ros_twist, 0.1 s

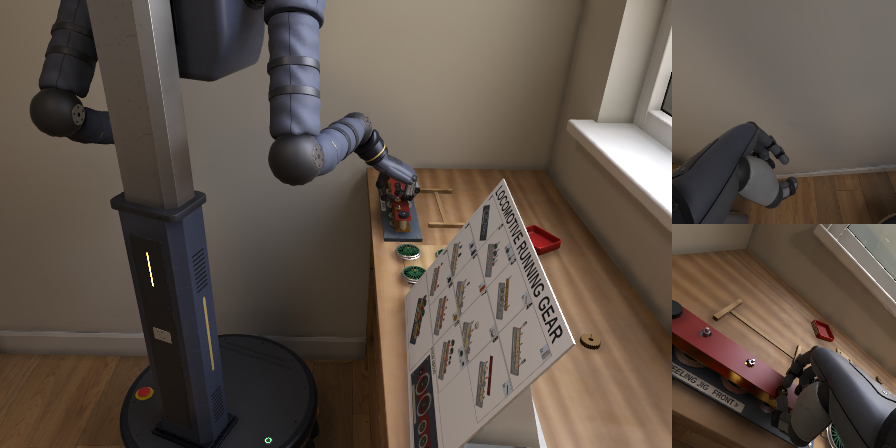R 271 -387 808, 2 -2 -100, 38 -93 2, 4, tips 17 32 107, 18 59 108, 7 44 67, -10 42 60, -21 40 54. L 203 317 749, 0 0 -100, -70 -72 0, 10, tips 15 -29 124, 15 -64 126, 6 -44 74, -10 -40 66, -22 -39 59. Base. Camera -894 -719 1418, 80 34 -49, 40 -92 1

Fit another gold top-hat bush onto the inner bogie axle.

right_twist: {linear: {x: 0.000, y: 0.000, z: 0.000}, angular: {x: 0.00, y: 0.00, z: 0.00}}
right_gripper: {position: 0.006}
right_thumb: {thumb_x: 0.000, thumb_y: -0.019, thumb_z: 0.004}
right_index: {index_x: -0.001, index_y: 0.017, index_z: 0.004}
right_middle: {middle_x: 0.000, middle_y: 0.000, middle_z: 0.000}
right_ring: {ring_x: 0.000, ring_y: 0.000, ring_z: 0.000}
right_little: {little_x: 0.000, little_y: 0.000, little_z: 0.000}
left_twist: {linear: {x: 0.000, y: 0.000, z: 0.000}, angular: {x: 0.00, y: 0.00, z: 0.00}}
left_gripper: {position: 0.010}
left_thumb: {thumb_x: 0.000, thumb_y: 0.000, thumb_z: 0.000}
left_index: {index_x: 0.000, index_y: 0.000, index_z: 0.000}
left_middle: {middle_x: 0.000, middle_y: 0.000, middle_z: 0.000}
left_ring: {ring_x: 0.000, ring_y: 0.000, ring_z: 0.000}
left_little: {little_x: 0.000, little_y: 0.000, little_z: 0.000}
cmd_vel: {linear: {x: 0.000, y: 0.000}, angular: {z: 0.00}}
